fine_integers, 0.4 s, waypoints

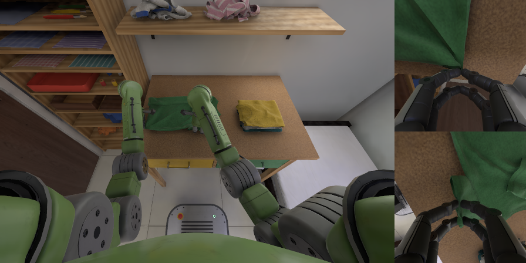R 524 -16 879, 13 -3 -99, 96 -23 13, 0, tips 19 -8 144, 18 7 144, -18 8 144, -18 -8 144. L 554 317 854, -1 17 -98, -100 -9 0, 0, tips 18 8 144, 18 -6 143, -18 -5 143, -18 5 142. Base. Head 0 57. Camera 103 1 1502, 54 0 -84, 0 -100 0
52421,-1608,87886,23777,18847,1260,0,1859,-847,14433,1842,686,14376,-1842,799,14423,-1842,-757,14395,55446,31704,85367,-22238,20363,1895,0,1818,833,14405,1842,-645,14326,-1842,-464,14253,-1842,511,14243,0,0,0,-8,9996

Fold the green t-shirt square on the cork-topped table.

54881,-1504,90590,22496,19238,2219,0,1857,1144,13322,1842,-2220,12556,-1842,-2112,12585,-1842,2140,12590,55763,31565,86056,-21691,20358,2105,0,1843,-1117,13288,1842,2127,12615,-1842,2128,12597,-1842,-2101,12591,-6,-2,0,-8,9991
